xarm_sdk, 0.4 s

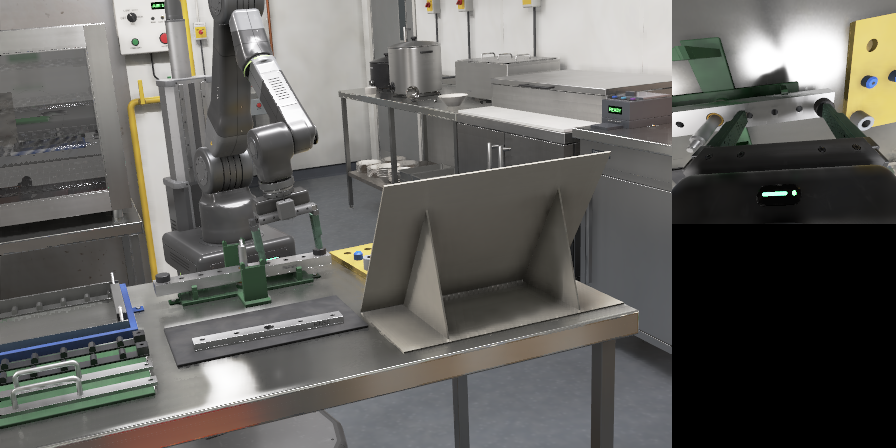R 473 -34 66, 3 10 -99, 18 98 10, 110. Base. Camera 1858 -685 524, -85 47 -26, 50 86 -8
arm.set_servo_cartesian([473.4, -33.6, 66.5, 174.0, 0.6, 169.3])
arm.set_gripper_position(850)
base.move(0.0, 0.0, 0.0)

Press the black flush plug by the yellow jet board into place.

arm.set_servo_cartesian([472.0, -32.8, 50.4, 175.2, 0.2, 169.2])
base.move(0.0, -0.1, 0.0)
